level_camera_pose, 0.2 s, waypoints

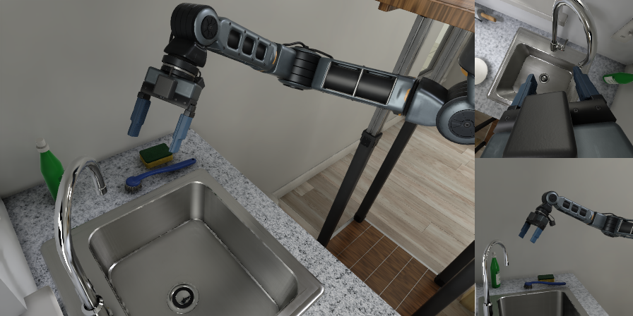R -125 388 475, -29 78 -55, -94 -13 32, 75. Camera 747, 6 67 74, 100 -8 0
R469597369471578445406487532075

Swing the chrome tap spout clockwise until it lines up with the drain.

R455599371469573439405483527075
